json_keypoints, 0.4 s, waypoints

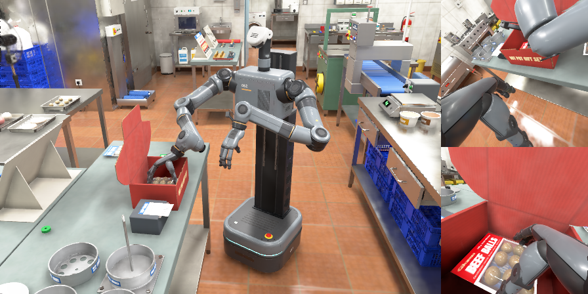R 737 -112 53, 37 21 -90, 50 -86 0, 96, tips 17 -15 121, 29 105 124, 6 104 125, -18 105 121. L 502 94 130, -17 -1 -98, -98 4 17, 96, tips 17 13 122, 29 -106 123, 6 -107 125, -18 -107 121. Base. Camera 1661 886 852, -73 -53 -43, -58 81 -2
{"right": {"points": [692.6, -137.8, 161.3, 708.3, -62.1, 52.7, 766.6, -162.4, 53.3], "thumb": [17.3, -15.1, 121.1], "index": [28.9, 104.8, 123.8], "middle": [5.6, 103.8, 124.9], "ring": [-17.8, 104.7, 120.8]}, "left": {"points": [522.7, 95.0, 248.1, 444.9, 96.3, 139.9, 559.1, 91.6, 119.9], "thumb": [16.9, 12.6, 122.0], "index": [29.1, -106.0, 123.5], "middle": [5.6, -106.9, 124.6], "ring": [-18.0, -107.0, 121.0]}, "base": [0.0, 0.0, 0.000]}

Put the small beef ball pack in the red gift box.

{"right": {"points": [692.3, -137.9, 162.2, 708.1, -62.2, 53.6, 766.4, -162.5, 54.2], "thumb": [17.2, -19.2, 119.1], "index": [29.0, 107.5, 122.6], "middle": [5.6, 107.2, 124.4], "ring": [-17.8, 108.2, 120.3]}, "left": {"points": [522.4, 94.9, 248.3, 444.6, 96.2, 140.1, 558.8, 91.5, 120.2]}}
